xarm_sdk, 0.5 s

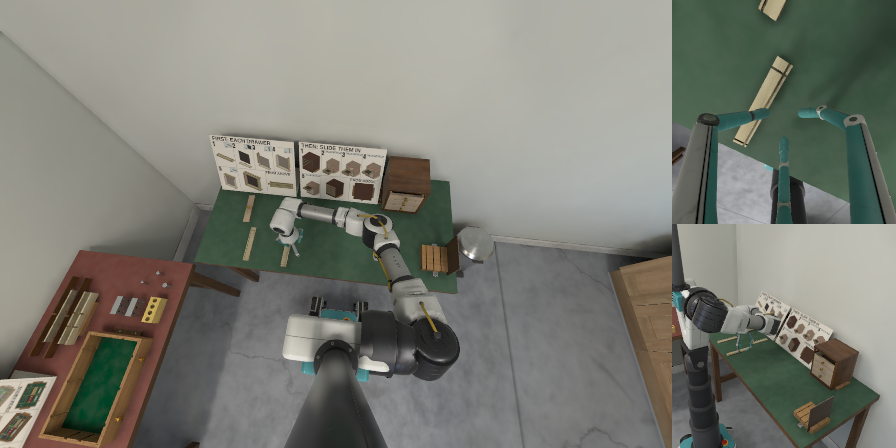R 385 241 43, 0 0 -100, 1 -100 0, 50, tips 0 -32 199, 27 16 199, -27 16 199. Base. Camera 36 -12 1179, 40 6 -92, 12 -99 -1
arm.set_servo_cartesian([385.4, 241.1, 42.5, -180.0, -0.1, 0.6])
arm.set_gripper_position(245)
arm.move_thumb(0.0, -31.9, 199.2)
arm.move_index(27.3, 15.9, 199.4)
arm.move_middle(-27.1, 15.9, 199.4)
base.move(0.0, 0.0, 0.0)

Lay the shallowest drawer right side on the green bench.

arm.set_servo_cartesian([386.0, 243.8, 41.4, -180.2, -0.1, 0.6])
arm.move_thumb(0.0, -32.0, 199.2)
arm.move_index(27.7, 16.2, 199.2)
arm.move_middle(-27.0, 15.4, 199.3)
base.move(0.1, 138.7, 0.0)
